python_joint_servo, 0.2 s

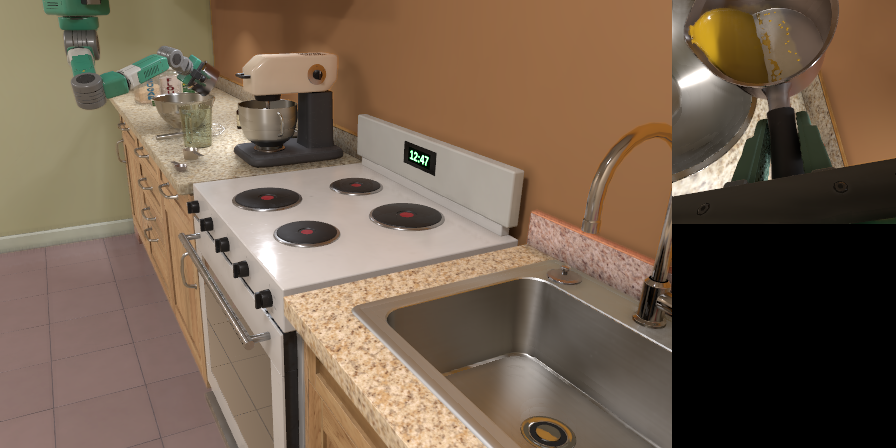R joints 35 68 -86 132 -94 46 -78, 268 366 1117, -18 86 -48, 29 52 81, 25. Torso joints 269. Base. Camera 2232 -1216 1441, -58 73 -36, 78 63 1
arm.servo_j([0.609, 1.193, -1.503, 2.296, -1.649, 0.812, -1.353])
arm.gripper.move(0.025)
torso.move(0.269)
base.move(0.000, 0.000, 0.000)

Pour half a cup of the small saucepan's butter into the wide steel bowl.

arm.servo_j([0.660, 1.139, -1.537, 2.323, -1.678, 0.760, -1.421])
arm.gripper.move(0.000)
